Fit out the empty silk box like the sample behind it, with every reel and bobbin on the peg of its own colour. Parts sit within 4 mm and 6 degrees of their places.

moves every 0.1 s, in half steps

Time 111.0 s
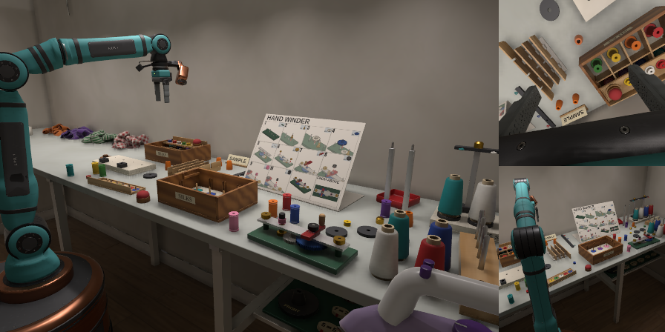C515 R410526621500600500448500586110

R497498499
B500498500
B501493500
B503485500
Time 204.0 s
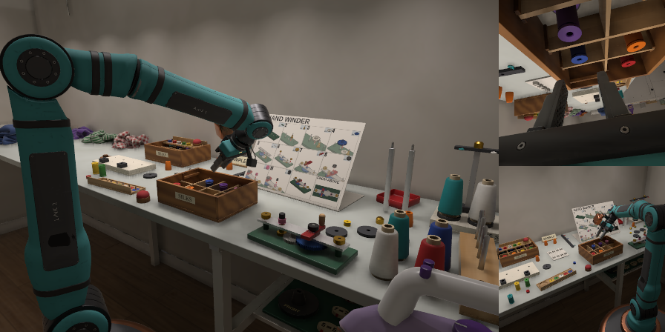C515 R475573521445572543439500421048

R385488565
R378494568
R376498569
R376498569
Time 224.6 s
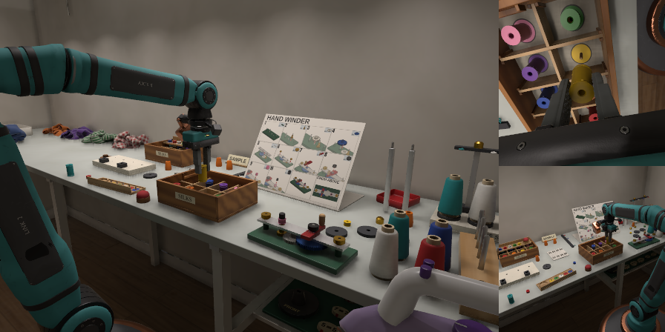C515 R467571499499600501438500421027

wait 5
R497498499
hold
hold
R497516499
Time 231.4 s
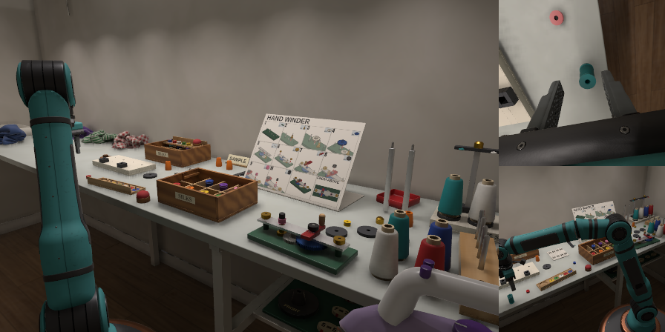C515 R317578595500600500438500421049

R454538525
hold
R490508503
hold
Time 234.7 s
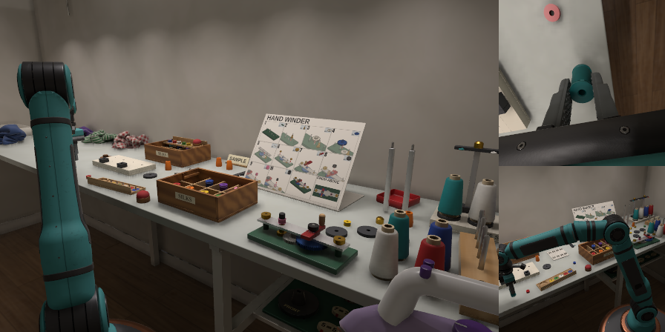C515 R316585596500600500438500421025

R616422451
R623438447
R629452444
R632462443
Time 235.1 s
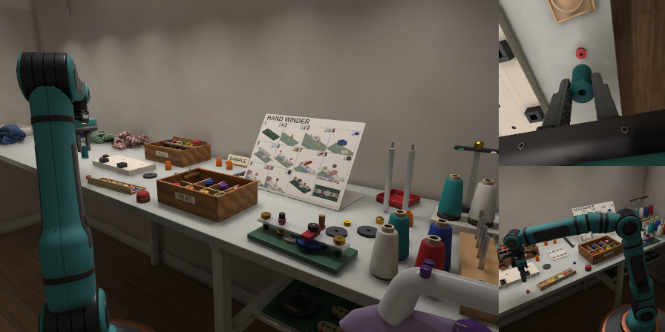C515 R337572587499600500438500421025

R636472441
R638480440
R638488440
R636492441
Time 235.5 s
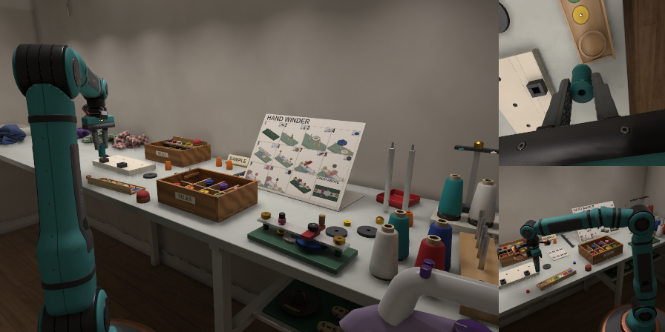C515 R359569578499600500438500421025

R636496441
R638496440
R638498440
R638498440
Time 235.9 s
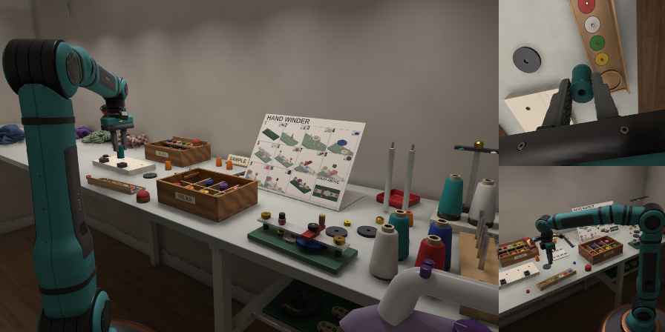C515 R381569569499600500438500421025

R639498442
R639498442
R639498442
R638498440
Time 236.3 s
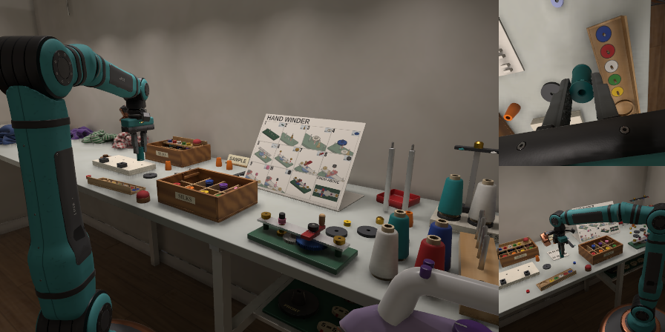C515 R403569559499600500438500421025

R638498440
R638498440
R639498442
R639500442
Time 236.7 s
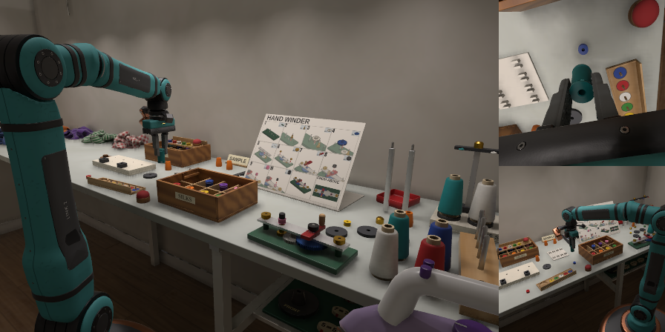C515 R425569550499600500438500421025

R639502442
R637502442
R624504449
R602506458
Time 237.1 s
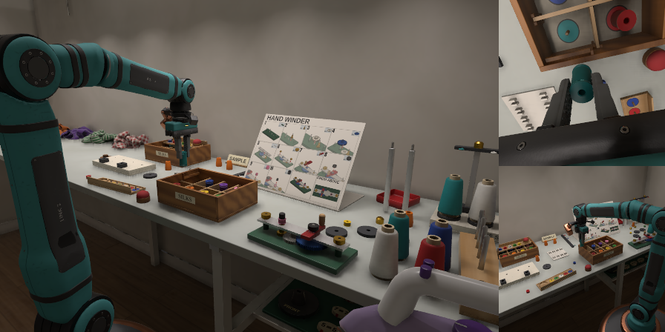C515 R447570541499600500438500421025

R570506469
hold
R514500493
hold
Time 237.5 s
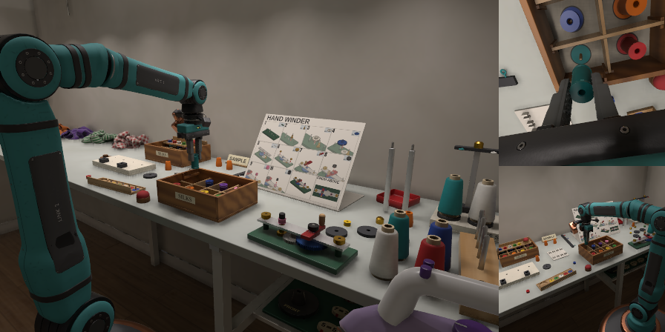C515 R456571537499600500438500421025

hold
hold
R499498498
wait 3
R499498498
hold
hold
R499516498
R499534498
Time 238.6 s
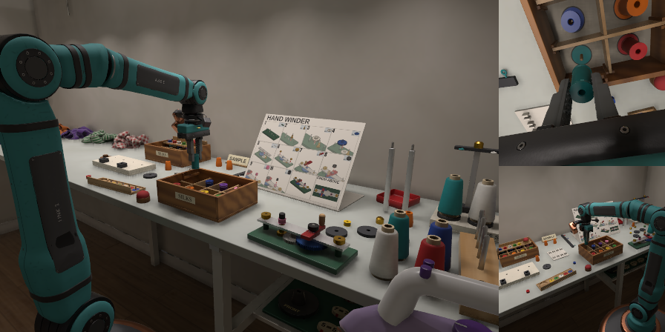C515 R456571537500600500438500421025

R499554498
R499562498
R499560498
R499552498
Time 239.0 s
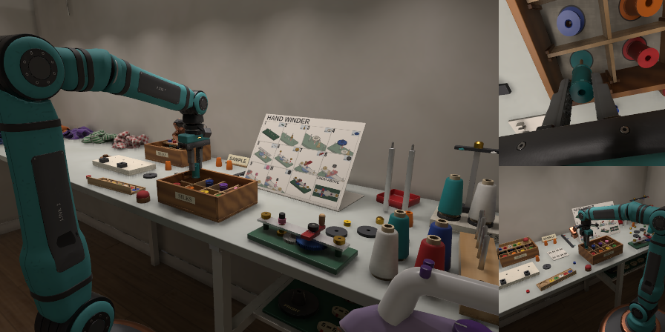C515 R456579537500600500438500421025

R499542498
R499536498
R499534498
R499534498
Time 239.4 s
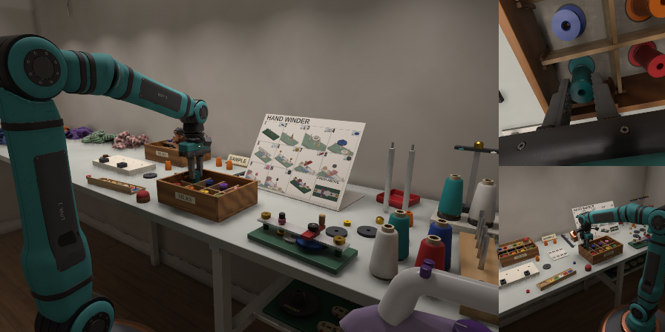C515 R456587537500600500438500421025

R499530498
R499524498
hold
hold
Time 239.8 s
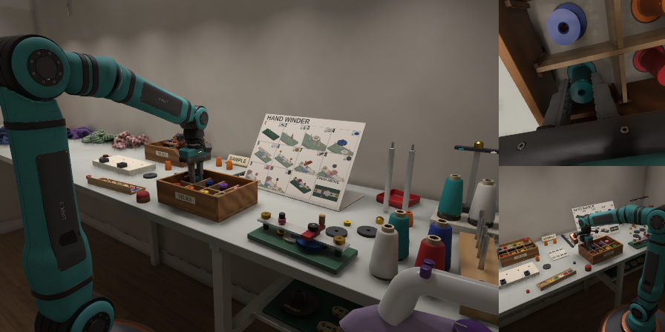C515 R456592537500600500438500421025

hold
hold
R499500498500500500511
hold
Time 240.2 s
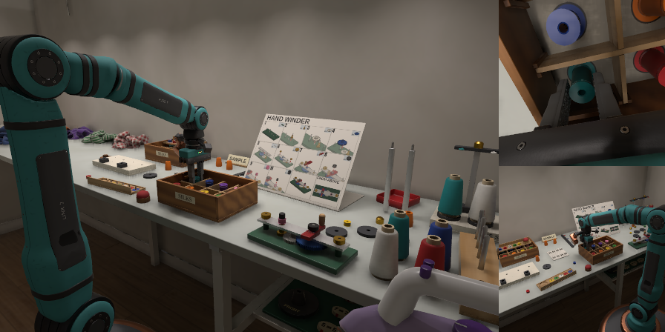C515 R456592537500600500438500421036

hold
hold
R499494498
R499474498
R499448498
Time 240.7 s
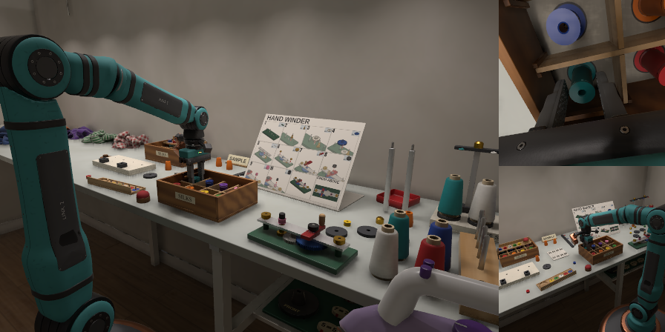C515 R456592538500600500438500421036

R499414498
R493392499
R470398502500498500500
R441418507500498500488
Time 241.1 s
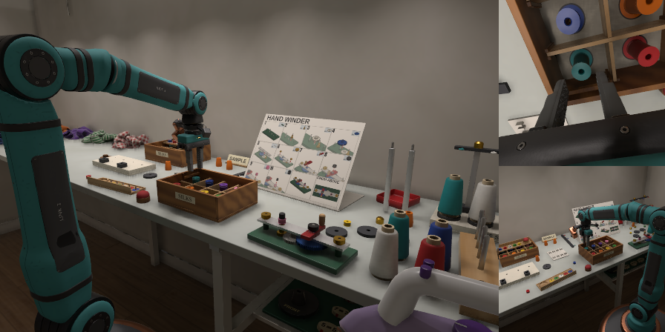C515 R455577538500600500438500421036

R406450514500496500500
R382476519500496500500
R365492521500496500500
R359496522500496500500
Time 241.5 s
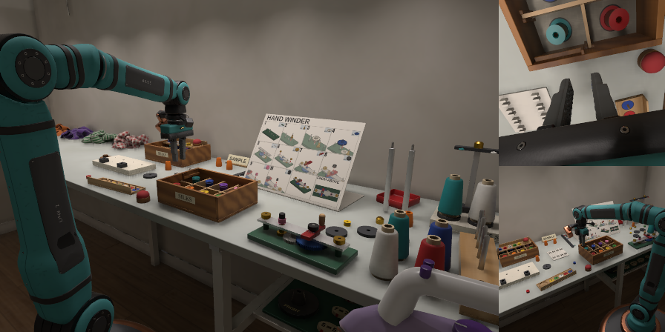C515 R438571541500600500440500420024

R354498522501496502500
R354498522501494502500
R354500522
R355500524501494502500
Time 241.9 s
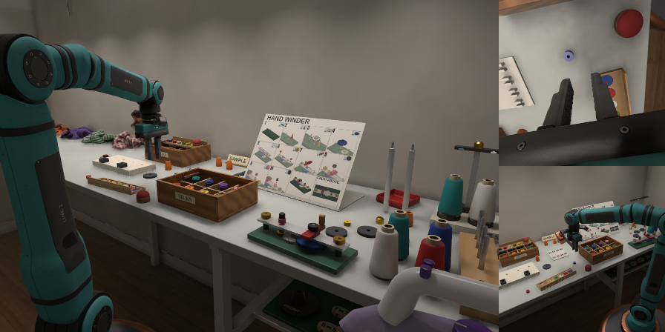C515 R415571545501600500442500418024

R355500524
R355502524501496502500
R356512521501496502500
R358524520501496502500
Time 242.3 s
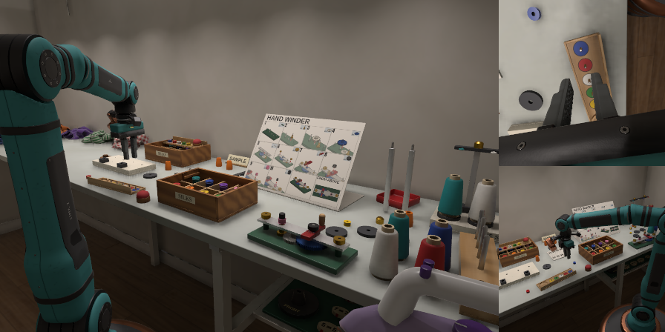C515 R392572549501600500444500417024

R367544520501496502500
R382560519501496502500
R413568514
R445564507
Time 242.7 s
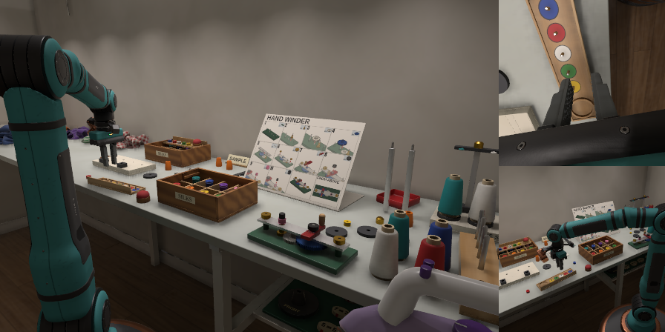C515 R373580552501600500446501416024

R474544502
hold
R496506497
hold
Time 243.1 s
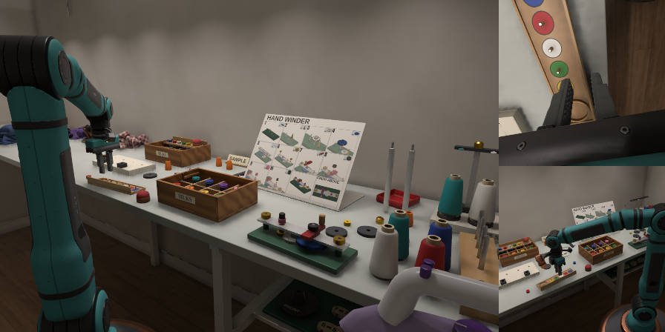C515 R370586553500600500446500416024

hold
hold
R499514498
R499530498
R499548498
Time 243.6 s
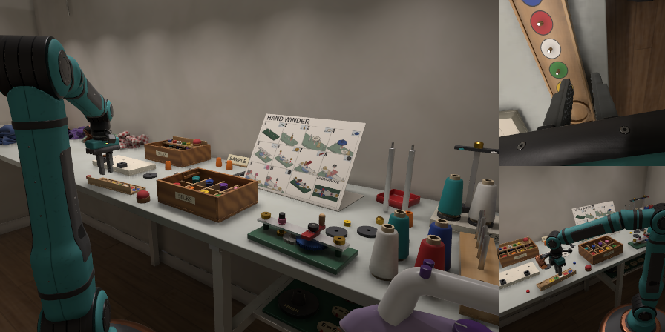C515 R369588553500600500446500416024

R501554497
R501548497
R501540497
R499524498
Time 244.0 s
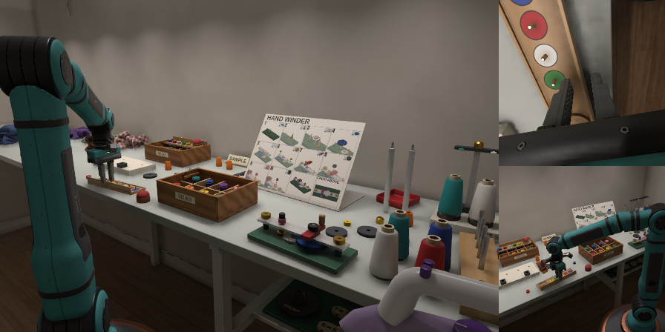C515 R370596553500600500446500416024

R499516498
hold
hold
hold
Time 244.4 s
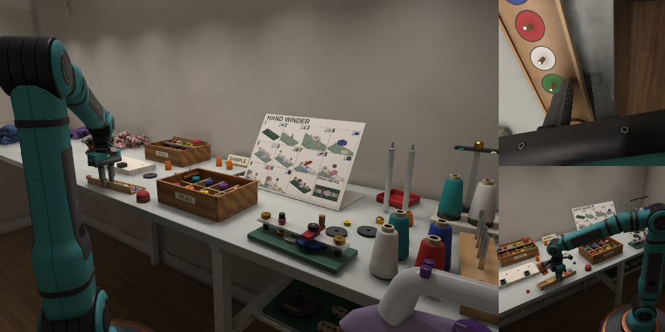C515 R370598553500600500446500416024

R499498498500500500476
hold
hold
hold
R503484496
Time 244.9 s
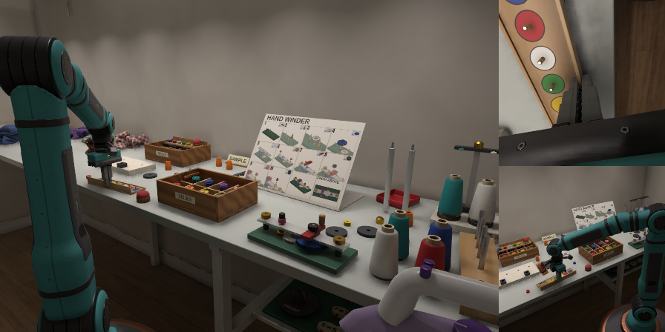C515 R370598553500600500446500416003

R505462497500504500500
R517438494500514500500
R533424490500528500500
R547422487500540500500
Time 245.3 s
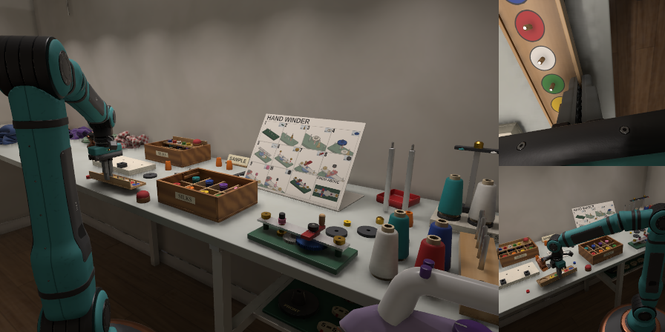C515 R372591552500600500441500419003

R556430487500546500500
R560442486499550498500
R560452486499550498500
R560460486499550498500
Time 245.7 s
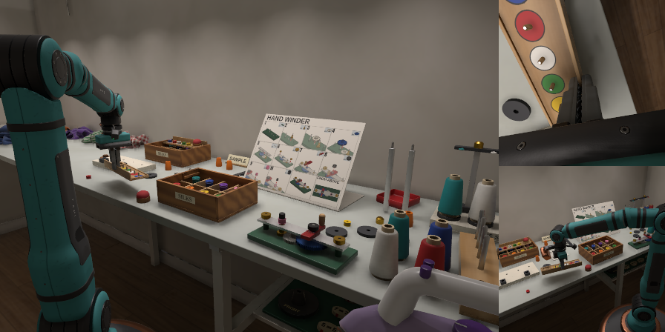C515 R381581551499600500422499438003

R562464485502550499500
R560468486502550499500
R562472485502552499500
R560476486499552498500
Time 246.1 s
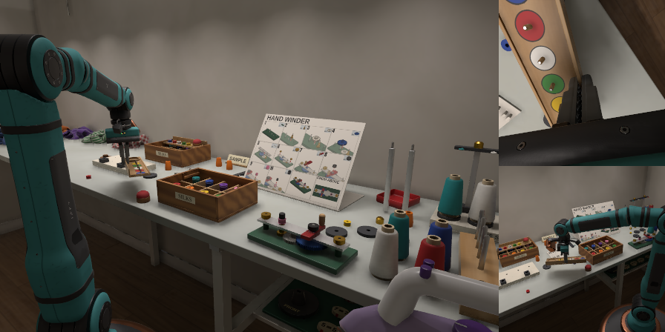C515 R391576549499600500407500462003

R560478486499550498500
R560480486499550498500
R560482486500550500500
R562484485500550500500
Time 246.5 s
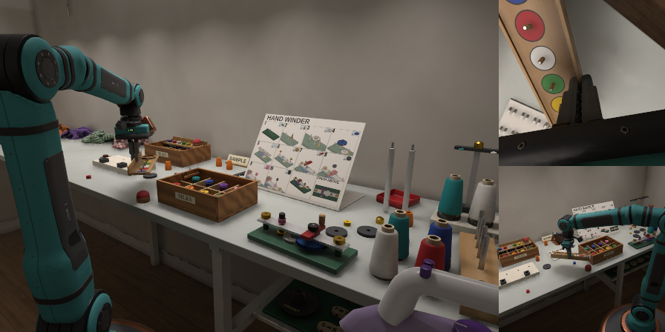C515 R401573547500600500400500490003

R562486485500550500500
R560486486501550497500
R560488486501550497500
R560490486499550498500
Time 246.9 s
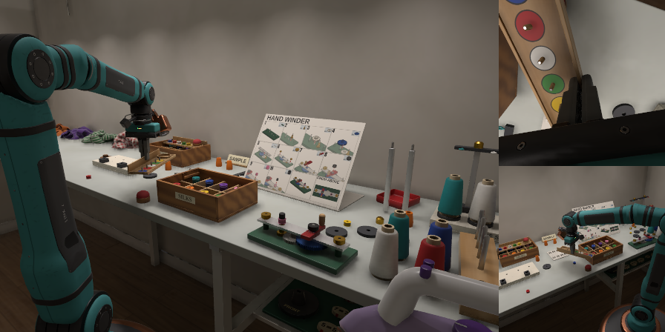C515 R411572545500600500402500519003

R560492486500550500500
R562494485500552500500
R562496485499552498500
R562496485499550498500
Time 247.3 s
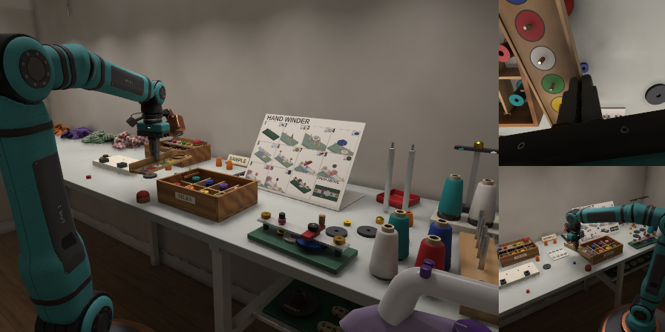C515 R421571542499600500411499546003

R560496486499550498500
R560496486501550497500
R560498486502550499500
R560498486500550500500
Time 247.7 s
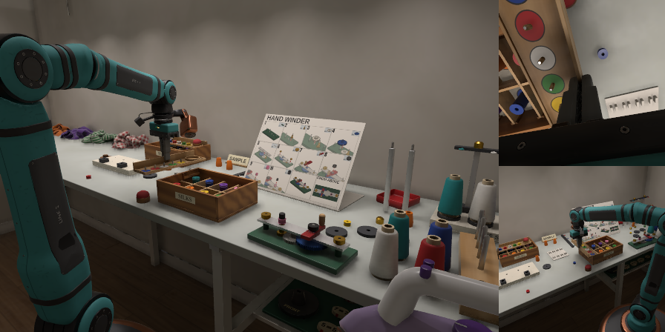C515 R431571540500600500428500569003

R560498486500550500500
R560498486499550498500
R562498485499550498500
R560498486499550498500
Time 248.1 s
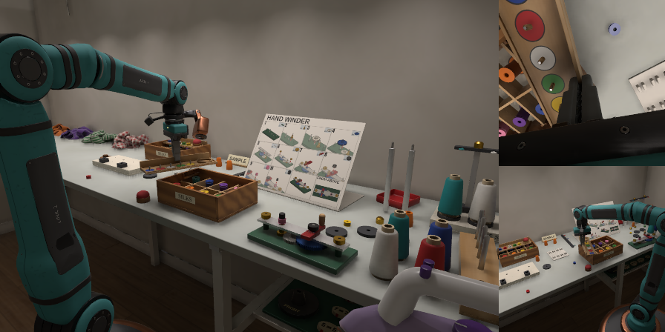C515 R440571538500600500450500587003

R560498486500552500500
R560498486500552500500
R560496486500550500500
R562496485499550498500
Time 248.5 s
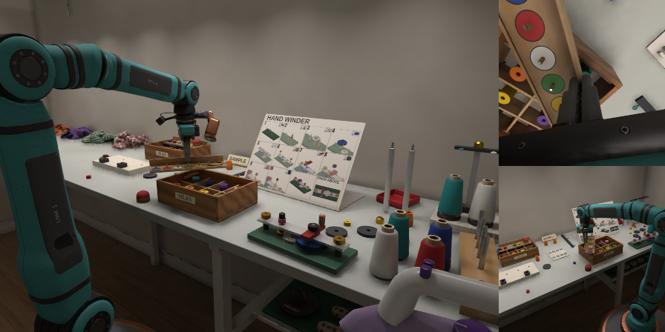C515 R450571536499600500477500597003

R562498485499550498500
R560498486499550498500
R560500486500550500500
R560500486500550500500
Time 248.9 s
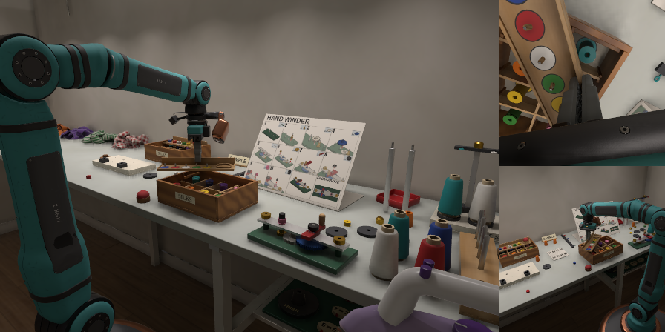C515 R460571534500600500505500600003

R560500486500552500500
R560500486499552498500
R560500486499550498500
R560500486499550498500
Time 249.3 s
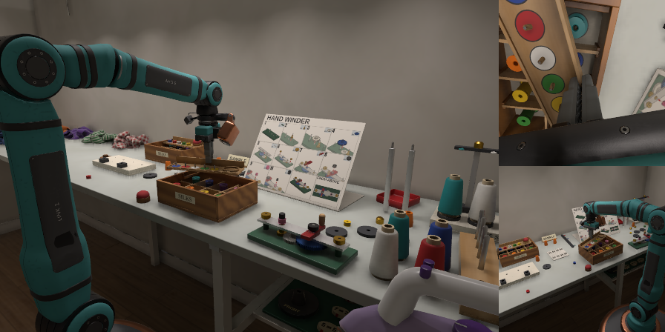C515 R470572532500600500534500594003

R560500486500550500500
R554502486500546500500
R544504489500536500500
R530502492500524500500
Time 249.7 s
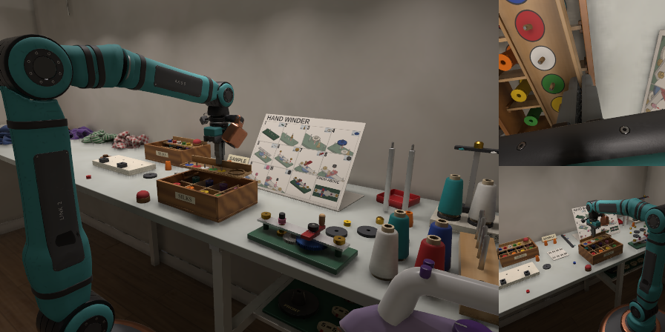C515 R479572530500600500557500582003

R515500495
R505498497499506498500
hold
R499498498
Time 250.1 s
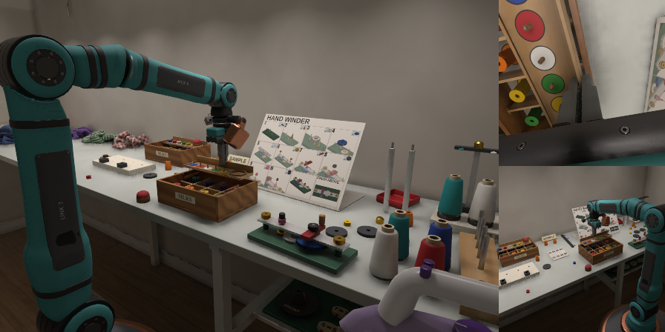C515 R481573530500600500561500579003

R499498498500500500500
R499498498501500502500
R497504499505500506500
R497512499509500509500
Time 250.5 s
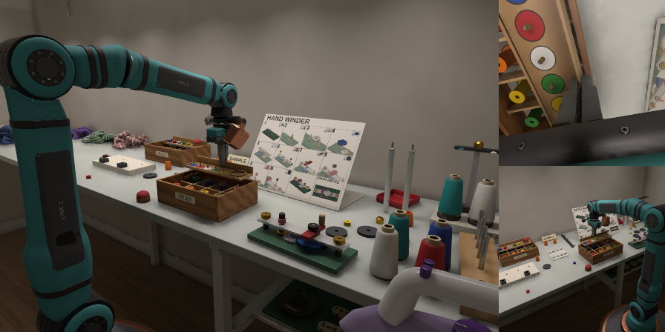C515 R481573530499600501562500579003

R497520499510500511500
R499524498
R501522497504500504500
R502518495
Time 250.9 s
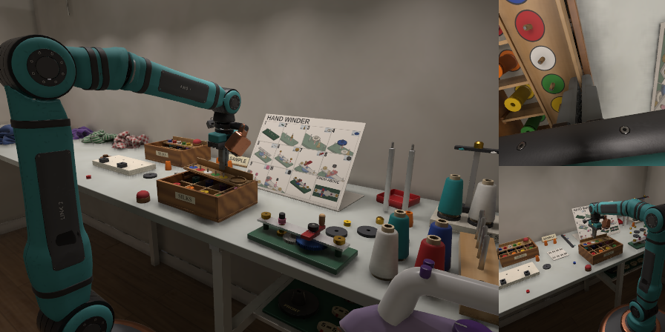C515 R481577530494600505561500579003

R502512495
R502506495499500498500
R503506496496500497500
R501508497495500494500
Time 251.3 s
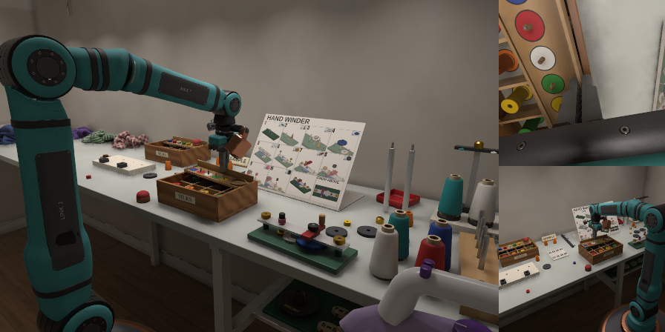C515 R481579530495600505561499579003

R499510498494500492500
R499510498493500490500
R497508499
hold
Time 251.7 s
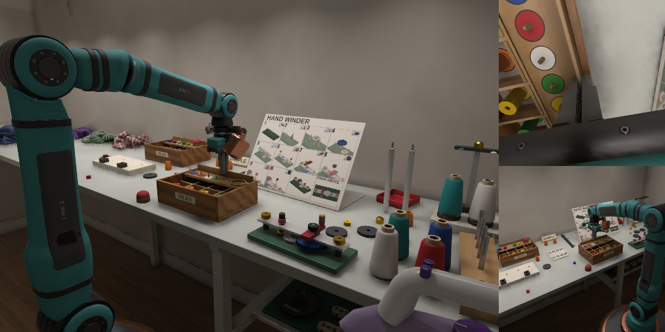C515 R481581530500600501562500579003

R497500499
hold
hold
R497498499500500500513
hold
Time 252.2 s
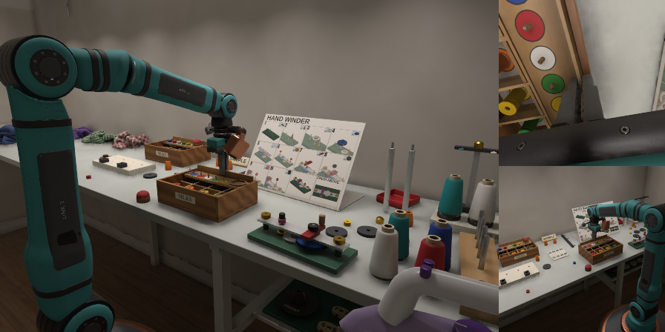C515 R481581530500600500562500579016

R499498498
hold
R497488499
R491472500500502500500
R472456507500508500500
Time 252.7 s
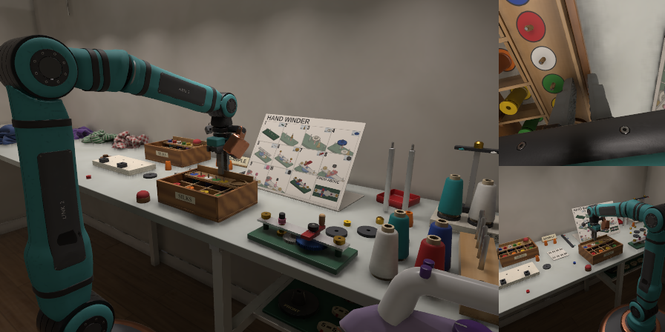C515 R481580530500600500562500579016

R439450517500520500500
R409456528500528500500
R386466535500536500500
R376476538500540500522
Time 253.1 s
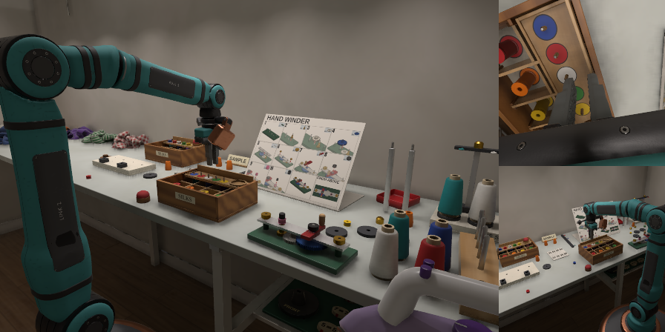C515 R469573534501600500571500570016

R370484540501542502500
R370494540501542502500
R370504540501540502500
R371518538501540502500
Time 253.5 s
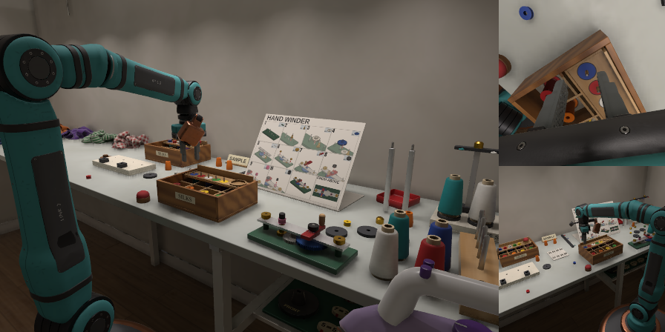C515 R449572541501600500586500551038

R373534537501540502500
R383552534501538502500
R395568532501532502500
R419576525501524502500
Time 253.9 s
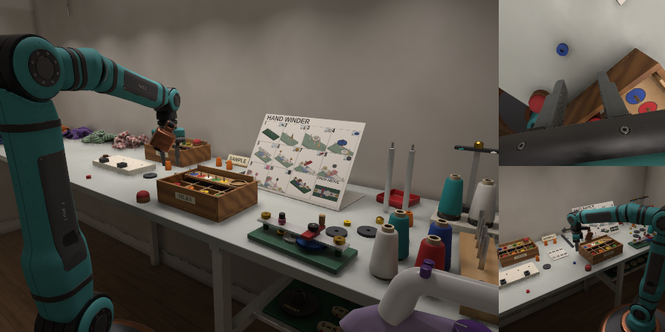C515 R430579547501600500595499532038

R447572515501516502500
R471554505
R488530499
R495512498
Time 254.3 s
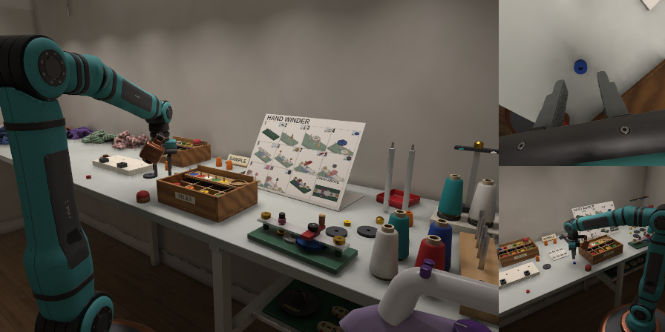C515 R423589549500600500597500525038

hold
hold
hold
R499514498
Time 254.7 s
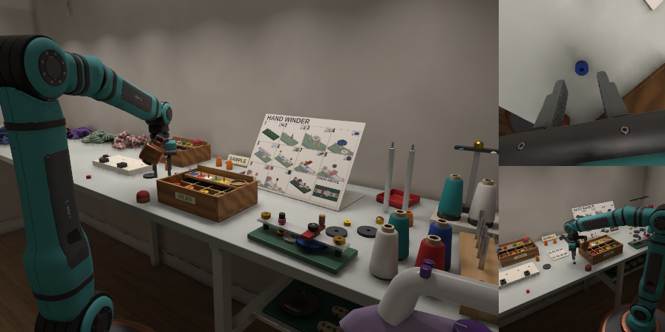C515 R423589549500600500597500525038

R499530498
R499548498
R499554498
R498548496
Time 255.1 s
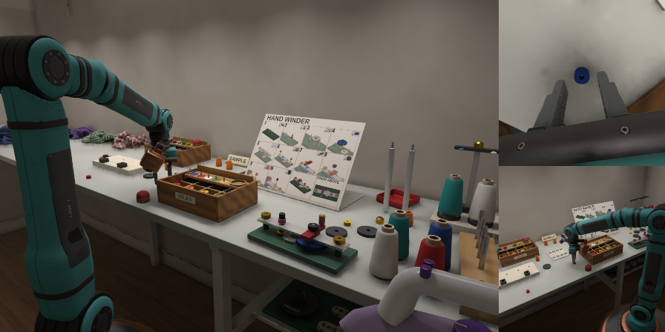C515 R423597549500600500597500526038

R499538498
R499524498
R499516498
hold
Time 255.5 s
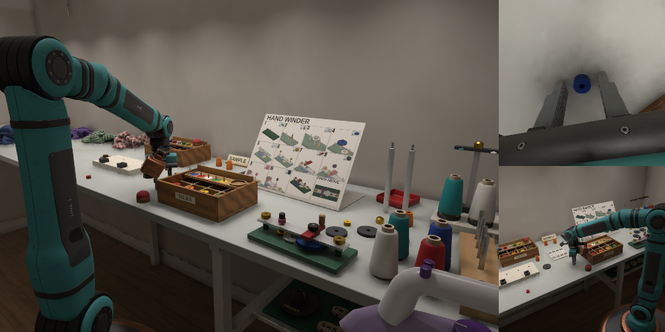C515 R423602549500600500597500525038

hold
hold
R501498497500500500462
hold
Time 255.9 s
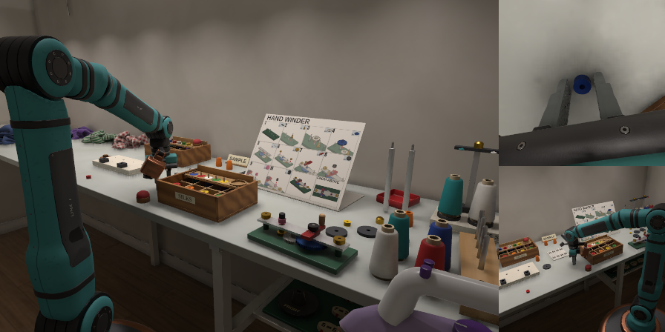C515 R423602549500600500597500526020

hold
hold
R499484498
R501462497
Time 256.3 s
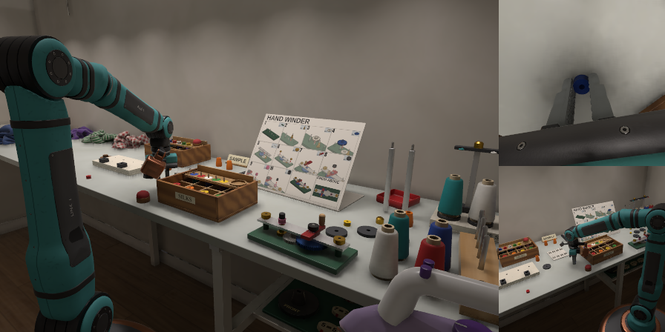C515 R423601549500600500597500525019

R504428496500496500500
R514396493500492500500
R529376487500482500500
R546370484502472499500
